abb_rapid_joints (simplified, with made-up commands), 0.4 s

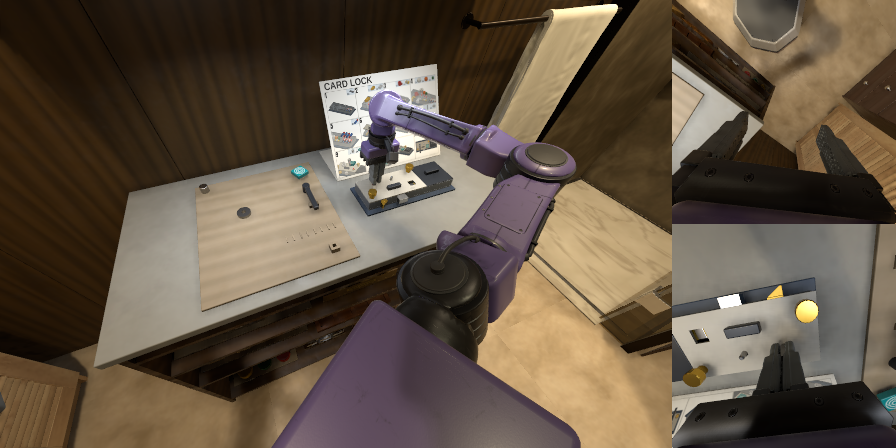R joints 67 104 112 95 -50 -108 57, 362 -611 66, 0 0 -100, 51 86 0, 7. L joints 148 49 57 115 93 109 -161, 408 191 228, 0 0 -100, 0 100 0, 94. Torso joints 697. Base. Head -53 49. Camera 97 -62 549, 39 -52 -76, -80 -60 0
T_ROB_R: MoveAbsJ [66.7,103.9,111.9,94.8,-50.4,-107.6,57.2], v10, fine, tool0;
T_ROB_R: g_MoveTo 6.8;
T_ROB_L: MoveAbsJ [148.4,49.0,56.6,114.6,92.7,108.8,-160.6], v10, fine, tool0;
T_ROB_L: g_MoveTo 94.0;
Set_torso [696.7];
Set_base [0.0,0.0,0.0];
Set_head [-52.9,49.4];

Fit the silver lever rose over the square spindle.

T_ROB_R: MoveAbsJ [66.7,103.9,111.9,94.9,-50.4,-107.7,57.2], v10, fine, tool0;
T_ROB_R: g_MoveTo 21.8;
Set_base [0.1,0.0,0.0];
